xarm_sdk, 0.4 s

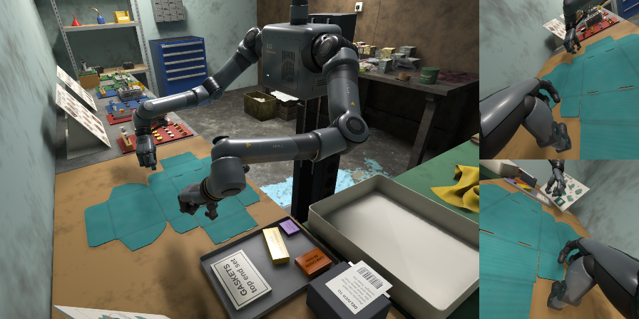R 646 -146 28, -1 19 -98, 38 91 17, 23, tips 18 19 108, 26 74 110, 6 44 74, -13 40 66. L 616 272 85, 0 -17 -99, -52 84 -14, 26, tips 18 -18 108, 27 -76 109, 6 -44 75, -13 -40 67. Base. Camera 797 857 597, -42 -76 -50, -86 50 -5
right.set_servo_cartesian([645.6, -146.1, 27.6, 170.3, -4.6, 157.8])
right.set_gripper_position(204)
right.move_thumb(17.8, 19.5, 107.8)
right.move_index(26.4, 74.0, 109.8)
right.move_middle(5.6, 43.9, 73.7)
right.move_ring(-13.1, 40.3, 65.7)
left.set_servo_cartesian([616.5, 272.4, 84.6, -171.9, -5.2, -149.1])
left.set_gripper_position(229)
left.move_thumb(17.7, -17.6, 107.5)
left.move_index(26.6, -76.0, 108.9)
left.move_middle(5.6, -43.9, 75.4)
left.move_ring(-13.1, -40.2, 67.1)
base.move(0.0, 0.0, 0.0)

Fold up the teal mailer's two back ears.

right.set_servo_cartesian([645.7, -144.3, 15.7, 170.3, -4.5, 157.9])
right.set_gripper_position(158)
right.move_thumb(17.8, 22.1, 107.7)
right.move_index(26.5, 69.6, 109.3)
right.move_middle(5.6, 43.9, 74.8)
right.move_ring(-13.1, 40.4, 66.6)
left.set_servo_cartesian([644.9, 243.6, 40.4, -170.2, -5.0, -157.3])
left.set_gripper_position(159)
left.move_thumb(17.8, -21.9, 107.5)
left.move_index(26.4, -68.0, 108.9)
left.move_middle(5.6, -44.2, 75.4)
left.move_ring(-13.1, -40.2, 67.4)
